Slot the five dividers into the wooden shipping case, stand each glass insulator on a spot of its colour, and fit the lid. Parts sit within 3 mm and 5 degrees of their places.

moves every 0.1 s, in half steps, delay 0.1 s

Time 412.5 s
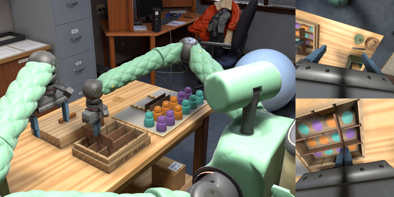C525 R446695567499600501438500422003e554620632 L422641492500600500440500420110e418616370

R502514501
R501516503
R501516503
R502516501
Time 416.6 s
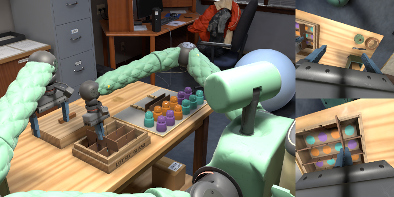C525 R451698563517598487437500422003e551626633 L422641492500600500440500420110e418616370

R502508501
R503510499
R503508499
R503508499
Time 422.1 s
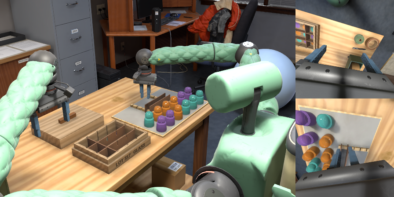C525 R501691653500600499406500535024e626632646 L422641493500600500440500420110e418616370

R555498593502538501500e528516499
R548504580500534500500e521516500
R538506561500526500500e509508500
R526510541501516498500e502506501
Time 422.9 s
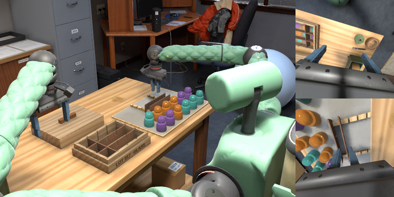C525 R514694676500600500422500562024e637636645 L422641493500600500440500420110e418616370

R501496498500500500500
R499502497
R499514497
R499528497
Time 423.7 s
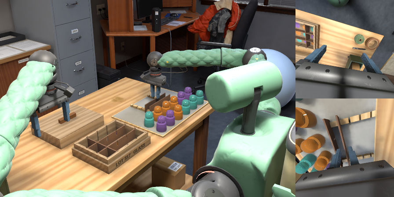C525 R514704676500600500422500562024e637639646 L422641493500600500440500420110e418616370

R501528498e485500503
R501516498500500500476e485500503
Re485500503
R502500496
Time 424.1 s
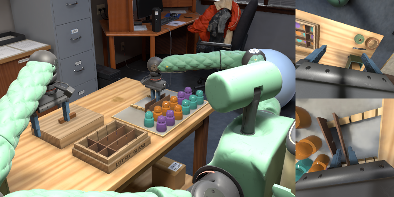C525 R514710676500600500422500562003e636641646 L422641493500600500440500420110e418616370

R501498498
hold
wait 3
R499478497
R499456497
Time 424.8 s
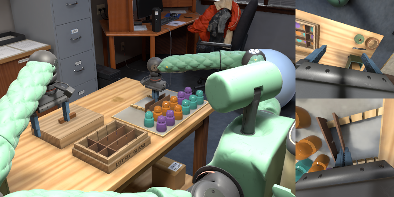C525 R514710676500600500422501562003e636641646 L422641493500600500440500420110e418616370

R500424496
R500404491500498500500e488468496
R490402476500492500500
R478412456500482500500
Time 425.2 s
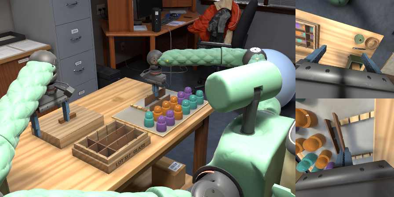C525 R514698675500600500422500562003e637638645 L422641493500600500440500420110e418616370

R467442435500472500500
R460462422500466500500
R455482415500462500500e455480503
R454490412500460500500e449476502
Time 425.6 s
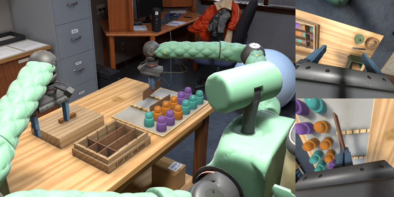C525 R506684662500600500410500544003e631632645 L422641493500600500440500420110e418616370

R455494410500460500500e446480503
R456496408500460500500e444484504
R457498411500462500500e442486503
R454496412500462500500e438482501
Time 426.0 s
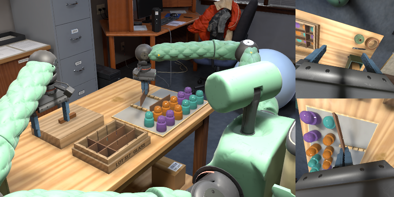C525 R497684644500600500402500517003e623628645 L422641493500600500440500420110e418616370

R453496409498460499500e434484501
R454496412498462499500e432486500
R457498411499462502500e428488498
R457496411499460502500e429488496
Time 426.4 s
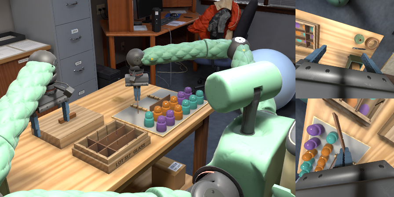C525 R487684626501600500401501490003e611624645 L422641493500600500440500420110e418616370

R458496414499460502500e426488494
R457498411500460500500e422486492
R454496412500462500500e419488491
R456498413500462500500e417492490
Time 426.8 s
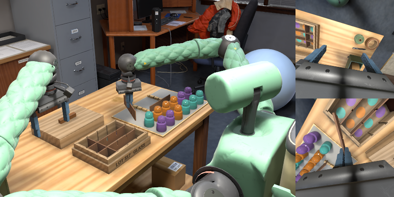C525 R478684608500600500408500462003e597620643 L422641493500600500440500420110e418616370

R455498410500460500500e416492487
R455496410499460502500e415492484
R457502411497462501500e415498481
R459508417498462499500e415502481
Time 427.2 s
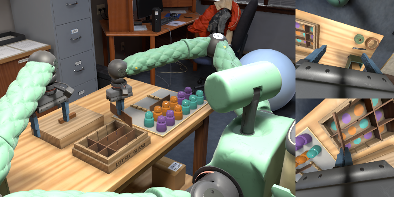C525 R468684590500600500421500438003e582618640 L422641492500600500440500420110e418616370

R464520428500466500500e423508484
R471528444499474502500
R486530467499486502500
R497526485
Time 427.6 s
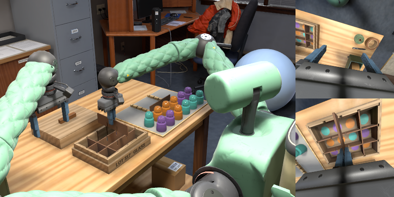C525 R461688577501600500435500424003e572618638 L422641492500600500440500420110e418616370

R504514497
hold
hold
R500496500500498500500
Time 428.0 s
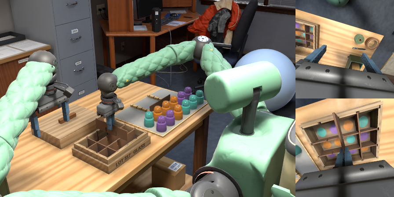C525 R461692575500600500437500422003e569621638 L422641492500600500440500420110e418616370

hold
hold
R504498500
hold
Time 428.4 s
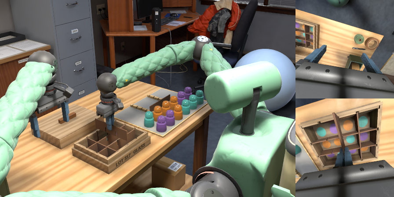C525 R460692575500600500438500422003e569621638 L422641492500600500440500420110e418616370

R504504502
R504516502
R504522502500502500500
R504520502
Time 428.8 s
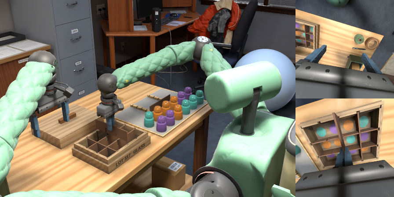C525 R461694575500600500438500422003e569622638 L422641492500600500440500420110e418616370

R502514501
R503514499
R503516499e489506499
R504520500e489508499
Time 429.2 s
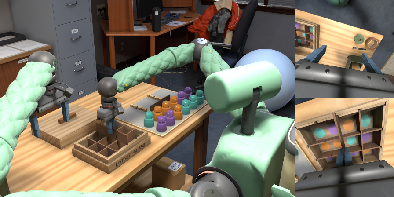C525 R460698575500600500437500422003e568623639 L422641492500600500440500420110e418616370

R503524499
R502528501
R502530501
R504532500
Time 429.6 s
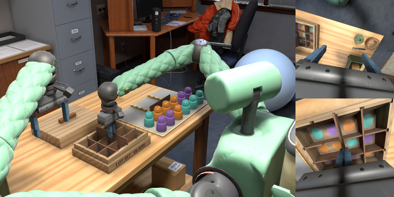C525 R460704576500600500437500422003e567626639 L422641492500600500440500420110e418616370

R503528499
R503522499
R502514501
hold
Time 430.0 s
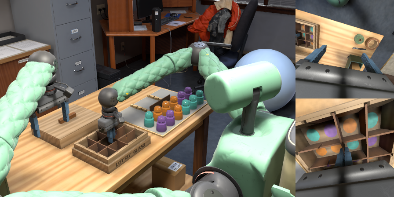C525 R461710575501600500437500422003e566629640 L422641492500600500440500420110e418616370

hold
R503498499500500500521
hold
hold
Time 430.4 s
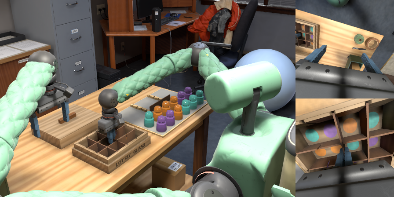C525 R460710575500600500437500422023e566629640 L422641492500600500440500420110e418616370

hold
R504494502
R504478502
R504456502
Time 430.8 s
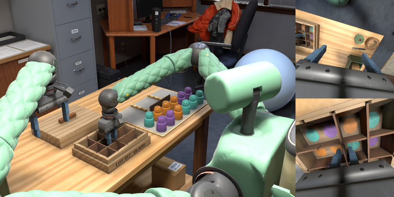C525 R461709576500600500437500422024e567628640 L422641492500600500440500420110e418616370

R506432506499502502500e509474496
R512420516500508500500e520466497
R527424539500518500500e541472504
R541444558500528500500
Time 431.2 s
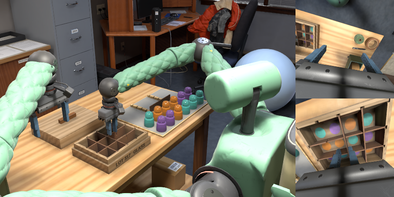C525 R463695579500600500433500426024e573622639 L422641492500600500440500420110e418616370

R552466577500536500500
R555482584500540500500
R555496584500540500500e571512515
R555498584500540500500e572510514
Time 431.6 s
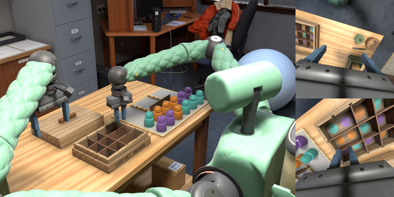C525 R472691593500600500417500444024e586622643 L422641493500600500440500420110e418616370

R556496582500540500500e569514512
R556496582500540500500e567518511
R555500584500540500500e563522509
R554498586500540500500e562520506
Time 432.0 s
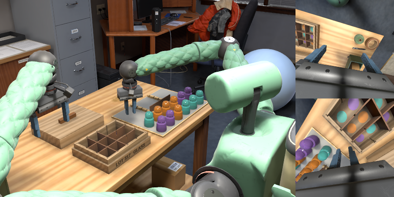C525 R484691613500600499404499472024e606625645 L422641492500600500440500420110e418616370

R555498584501540498500e561520505
R554496581501538498500e553520503
R553496583502540501500e554520502
R555498584502540501500e552520501
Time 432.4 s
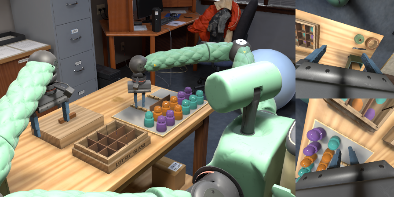C525 R495691630500600500400500501024e621629646 L422641493500600500440500420110e418616370

R556498582501540498500e546520499
R553496583501540498500e544518499
R551498582500540500500e542518498
R553498583500540500500e540516497
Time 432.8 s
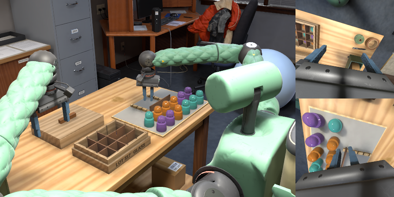C525 R506691648500600500404500529024e633633645 L422641493500600500440500420110e418616370

R554498581500538500500
R552498580503538499500
R548502571503536499500
R540506560500530500500
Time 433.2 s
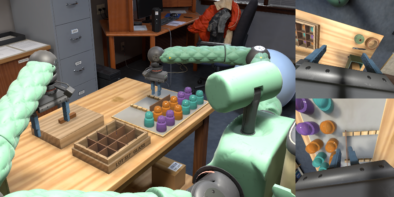C525 R517692664500600500416500554024e642638644 L423640493500600500440500420110e418616370

R528508540500520500500
R517510523500512500500
R505504507503506499500
R502500501
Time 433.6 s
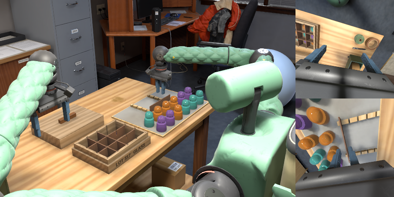C525 R521694671500600500422500563024e645640644 L422641493500600500440500420110e418616370

hold
R502496496500500500500
R501498498e486488501
R499510497e485494503
